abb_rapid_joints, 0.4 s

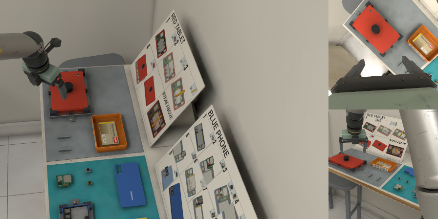R joints 19 25 -11 98 2 42 11, 543 -282 1005, 21 -19 -96, -65 -76 0, 110. Torso joints 497. Base. Camera -677 -301 2106, 68 -21 -70, -21 -97 9
MoveAbsJ [19.1,24.6,-11.4,97.8,1.9,42.0,10.7], vmax, fine, tool0;
g_MoveTo 110.0;
Set_torso [497.1];
Set_base [0.0,0.0,0.0];

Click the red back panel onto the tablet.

Stop;
